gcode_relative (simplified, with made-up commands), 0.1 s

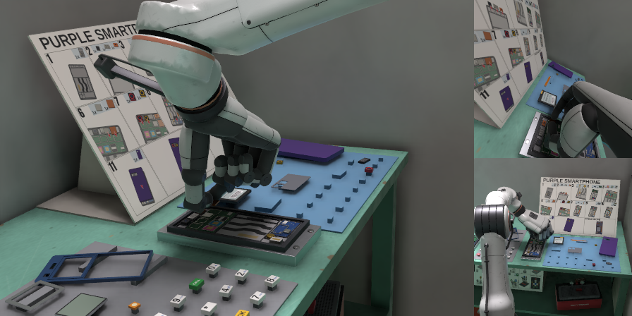R 683 15 793, 19 -4 -98, -8 -100 2, 0, tips 24 51 155, 26 80 157, 10 62 96, -14 58 85, -30 57 77. Base. Camera 281 654 1098, 47 -83 -30, -88 -47 -5

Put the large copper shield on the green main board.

G91 G1 X-0.2 Y-0.1 Z-3.2 A0.0 B0.0 C-0.5 S0.0
